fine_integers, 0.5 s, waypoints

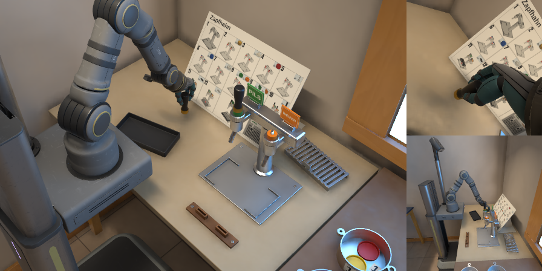R 460 83 80, 0 0 -100, 99 16 0, 19, tips 13 22 104, 20 54 105, 5 54 105. Base. Camera -340 -810 1198, 48 48 -73, 72 -70 1
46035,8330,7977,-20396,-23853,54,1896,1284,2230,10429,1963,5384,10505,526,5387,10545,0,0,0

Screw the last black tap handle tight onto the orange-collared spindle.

46771,3726,25243,-20448,-23993,555,454,1381,3282,10191,1885,4867,10350,491,4858,10358,11,7,2
